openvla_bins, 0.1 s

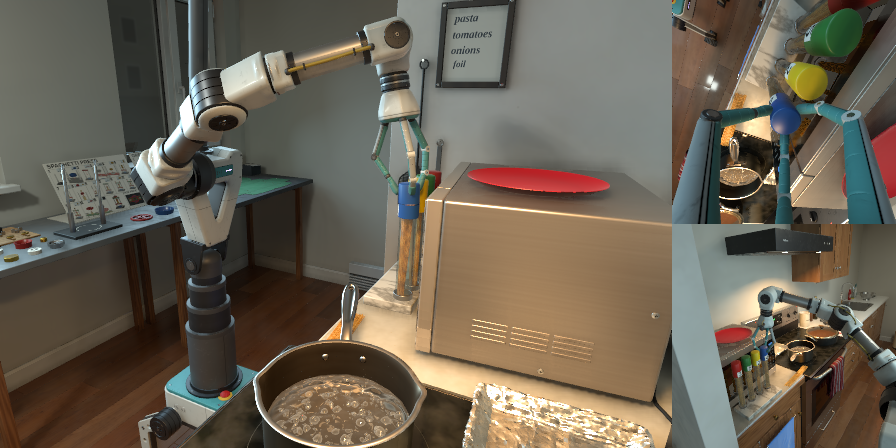R 155 -75 911, 16 97 20, 88 -5 -48, 38, tips 0 -25 198, 23 13 199, -21 13 199. Base. Camera 1384, 2 -96 -29

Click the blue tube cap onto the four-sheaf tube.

128 128 128 128 128 128 34 128 128 128 128 128 128 128 128 128 128 128 128
